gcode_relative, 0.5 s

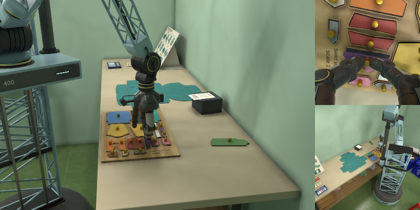R 478 327 48, 1 0 -100, -90 43 -1, 7, tips 0 -17 175, 30 95 176, 0 13 178, -30 94 176. Base. Camera 1325 -372 582, -70 62 -36, 66 75 0

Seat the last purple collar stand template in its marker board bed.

G91 G1 X-1.4 Y-0.4 Z-13.7 A0.0 B0.0 C0.6 S0.0
